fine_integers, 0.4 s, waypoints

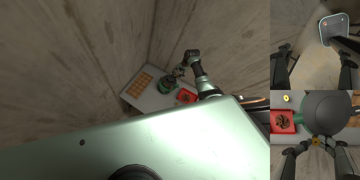R 483 -489 196, 0 0 -100, 71 70 0, 15, tips 0 -16 145, 12 15 146, -12 16 146. L 70 275 54, 0 0 -100, -27 -96 0, 126, tips 0 75 146, 12 -74 147, -12 -74 147. Base. Camera 111 -15 867, 42 -10 -90, -23 -97 0
48280,-48943,19550,12099,28975,-19,1453,0,-1569,14499,1152,1544,14609,-1151,1643,14617,6966,27457,5353,-31107,4257,4,12610,0,7497,14555,1152,-7362,14675,-1151,-7388,14679,0,0,0

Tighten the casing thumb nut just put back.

48325,-48809,19642,24075,20182,-83,13,0,-28,13848,1152,376,14212,-1152,532,14222,6991,27456,5349,-31106,4258,8,12610,0,7516,14544,1151,-7410,14652,-1152,-7399,14671,-6,-7,0
